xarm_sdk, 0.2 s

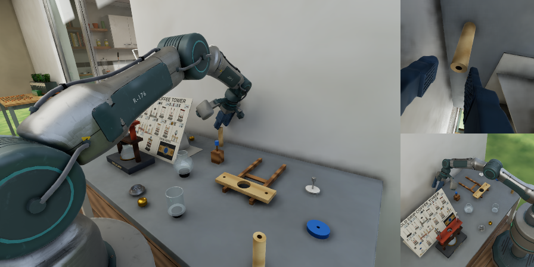R 824 121 113, 19 53 -82, -94 34 0, 42. Base. Camera -23 -320 423, 79 51 -34, 52 -85 -7
arm.set_servo_cartesian([824.0, 120.8, 113.1, -179.8, 34.4, -109.6])
arm.set_gripper_position(393)
base.move(0.0, 0.0, 0.0)

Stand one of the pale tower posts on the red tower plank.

arm.set_servo_cartesian([824.2, 120.8, 90.5, -179.9, 34.4, -109.7])
base.move(0.1, 0.2, 0.0)
